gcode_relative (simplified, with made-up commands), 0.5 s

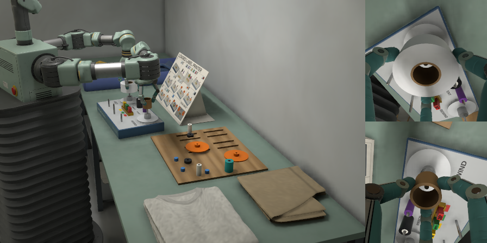R 485 -226 150, 5 -7 -100, -83 55 -9, 37, tips 0 -26 146, 22 13 147, -25 14 146. L 566 39 151, 0 0 -100, 96 -26 0, 83, tips 0 49 147, 43 -24 146, -44 -25 146. Base. Camera -661 -1771 866, 61 69 -40, 75 -66 0

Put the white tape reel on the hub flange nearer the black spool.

T1 G91 G1 X0.0 Y0.1 Z-33.0 A0.0 B0.0 C0.0 S22.1
T2 G91 G1 X-0.2 Y0.0 Z-34.3 A0.0 B0.0 C0.0 S68.8
T2 M100 (index) -0.9 -1.1 -0.8
